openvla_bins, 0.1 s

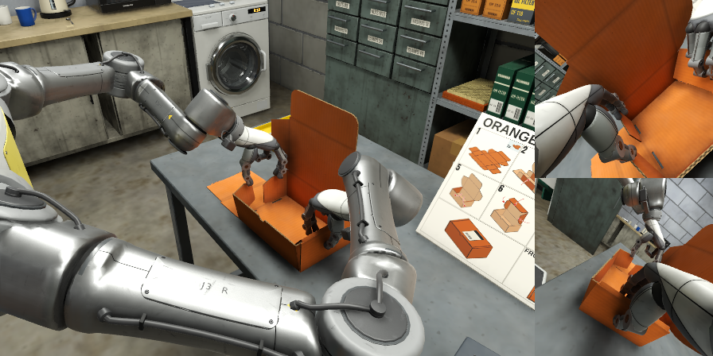R 111 123 914, -11 72 69, -60 -60 53, 30, tips 15 26 134, 25 73 136, 7 72 136, -11 44 70. L -7 -3 1052, 7 82 57, -89 32 -34, 59, tips 12 -13 134, 26 -88 135, 7 -87 136, -11 -43 71. Base. Camera 667, -3 -84 -55

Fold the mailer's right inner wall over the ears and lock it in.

128 128 128 128 128 128 69 128 128 128 128 128 128 128 128 128 128 128 128 128 129 128 128 128 128 150 128 128 128 128 128 128 128 128 128 128 128 128 128 128 128
